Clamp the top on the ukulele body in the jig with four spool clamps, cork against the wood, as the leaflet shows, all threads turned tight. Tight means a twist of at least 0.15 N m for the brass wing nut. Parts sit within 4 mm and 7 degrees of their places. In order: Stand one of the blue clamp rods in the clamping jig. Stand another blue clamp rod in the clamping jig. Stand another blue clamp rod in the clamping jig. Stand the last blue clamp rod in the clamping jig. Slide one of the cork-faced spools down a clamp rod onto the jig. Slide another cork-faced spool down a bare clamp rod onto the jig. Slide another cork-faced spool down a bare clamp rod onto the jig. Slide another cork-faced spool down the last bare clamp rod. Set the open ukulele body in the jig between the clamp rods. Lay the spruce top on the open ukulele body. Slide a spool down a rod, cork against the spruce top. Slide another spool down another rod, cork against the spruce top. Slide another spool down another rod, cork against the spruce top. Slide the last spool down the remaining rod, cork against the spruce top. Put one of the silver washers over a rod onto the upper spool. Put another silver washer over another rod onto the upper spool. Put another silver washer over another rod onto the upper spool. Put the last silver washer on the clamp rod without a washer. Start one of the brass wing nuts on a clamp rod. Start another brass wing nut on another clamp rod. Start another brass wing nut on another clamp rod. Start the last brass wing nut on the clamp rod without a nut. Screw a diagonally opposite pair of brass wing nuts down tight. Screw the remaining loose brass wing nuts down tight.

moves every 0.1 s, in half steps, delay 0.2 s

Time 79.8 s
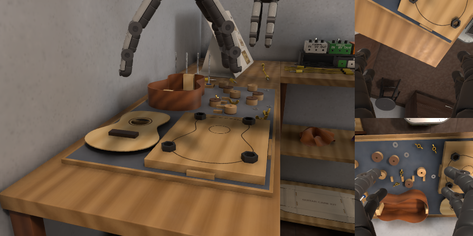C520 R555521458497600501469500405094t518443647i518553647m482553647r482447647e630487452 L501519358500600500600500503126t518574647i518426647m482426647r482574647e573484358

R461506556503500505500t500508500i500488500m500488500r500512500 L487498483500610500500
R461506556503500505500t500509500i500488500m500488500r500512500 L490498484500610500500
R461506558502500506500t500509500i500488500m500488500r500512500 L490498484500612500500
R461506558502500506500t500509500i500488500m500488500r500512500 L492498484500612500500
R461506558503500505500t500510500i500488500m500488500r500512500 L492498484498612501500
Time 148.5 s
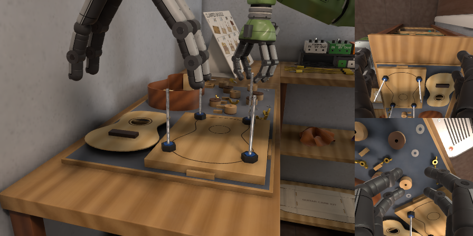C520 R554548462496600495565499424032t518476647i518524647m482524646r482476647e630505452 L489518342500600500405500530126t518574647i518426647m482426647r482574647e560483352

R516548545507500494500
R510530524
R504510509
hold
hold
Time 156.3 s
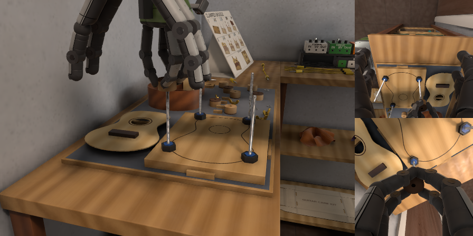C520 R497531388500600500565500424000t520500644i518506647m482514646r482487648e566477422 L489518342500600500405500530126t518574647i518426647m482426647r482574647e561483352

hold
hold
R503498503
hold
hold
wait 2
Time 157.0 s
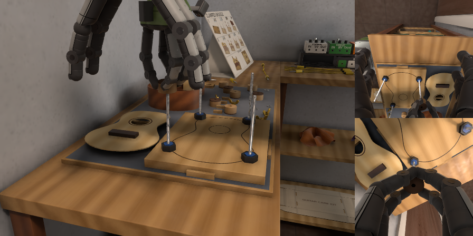C520 R497532389500600500565500424000t520500644i518506647m482514646r482487648e567478422 L489518342500600500405500530126t518574647i518426647m482426647r482574647e561483352

hold
R502522501
R502550501
R503566503
R502568501498500501500
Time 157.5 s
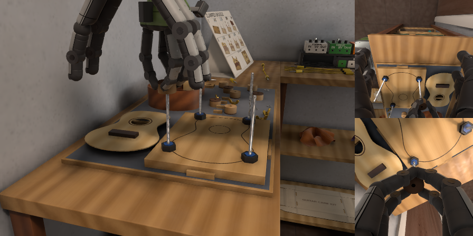C520 R497534388500600500565500424000t520500644i518507647m482514646r482487648e567478422 L489518342500600500405500530126t518574647i518426647m482426647r482574647e561483352

R502570501
R502568501
R504556501
R504540501
R502520501
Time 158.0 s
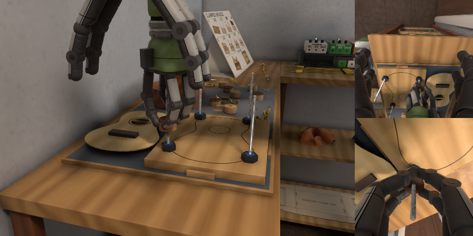C520 R497553389501600500565499424000t520500644i518506647m482514646r482487648e566479422 L489518342500600500405500530126t518574647i518426647m482426647r482574647e561483352

hold
hold
R505498503
hold
hold
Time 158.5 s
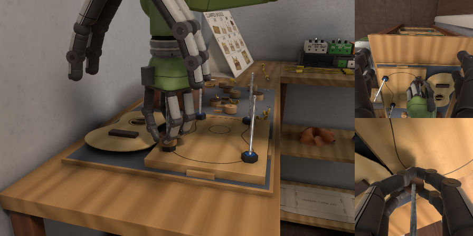C520 R497558388500600500565500424000t520500644i518507647m482514646r482487648e565478421 L489518342500600500405500530126t518574647i518426647m482426647r482574647e561483353

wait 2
R502498501500502500500t499498500i500493496m500494498r500511495
Rt499485502i500507499m500503500r500498498
R505498503500500500500t499479502i500516500m500509501r500490499
R505496503500498500500t499478502i500518500m500511501r500489499
R504490501t498484501i500515501r500489500
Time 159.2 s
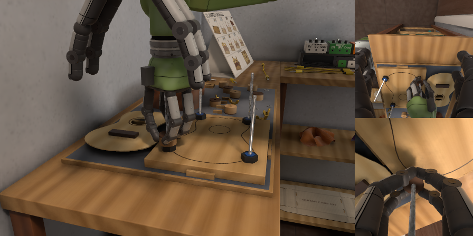C520 R497558388500600500564500423000t520497645i518507646m482514646r482486648e565478421 L489518342500600500405500530126t518574647i518426647m482426647r482574647e561483352

R502468501t499494500i500507500m500504500r500495500
R503442503t499500500i500501500m500501500r500499500
R505416503
R508402506
R519406526
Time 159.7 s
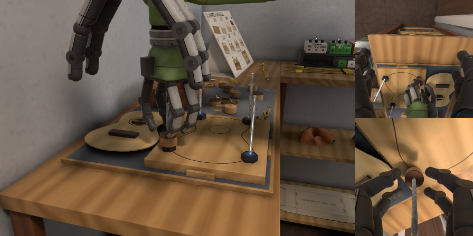C520 R497552389500600500565500424035t518474647i518525646m482524647r482475647e566480422 L489518342500600500405500530126t518574647i518426647m482426647r482574647e561483352

R531420550
R546450573
R552476590
R554490598
R551492600
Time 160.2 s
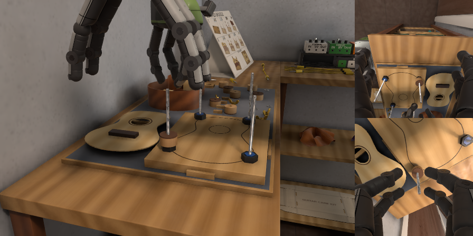C520 R502531397499600499565500424032t518476647i518524646m482524647r482476647e572485428 L489518342500600500405500530126t518574647i518426647m482426647r482574647e561483352

R548492599
R549494601
R546504600
R546516600
R548528597
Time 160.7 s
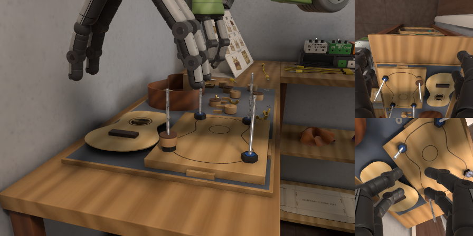C520 R515529423499600499565500424032t518476647i518524646m482524647r482476647e586493441 L489518342500600500405500530126t518574647i518426647m482426647r482574647e561483352

R549536593
R552540590
R554540589
R557538586
R561538583
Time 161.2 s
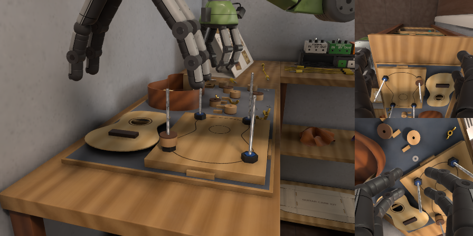C520 R528536447500600499565499424032t518476647i518524646m482524647r482476647e601499451 L489518342500600500405500530126t518574647i518426647m482426647r482574647e561483352

R566538578
R568536578
R571536575
R574534572
R578532569
